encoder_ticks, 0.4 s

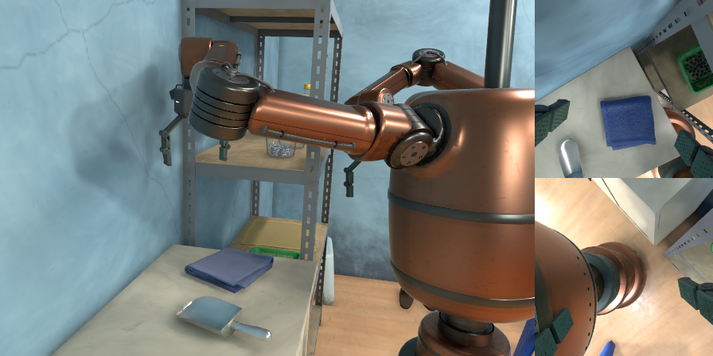R joints 112 36 -93 118 -64 58 -13, 274 67 965, -22 14 -96, 93 31 -17, 138. L joints 36 97 -11 113 105 -104 33, 472 512 1065, 0 0 -100, 0 -100 0, 138. Torso joints 352. Camera -505 947 1296, 81 -54 -24, -55 -84 4
3323,2462,995,3394,1320,2712,1897,138,2461,3151,1918,3329,3244,870,2419,138,352

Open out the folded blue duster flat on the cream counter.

3434,2534,824,3444,1462,2470,2293,138,2461,3150,1917,3330,3243,870,2419,138,353
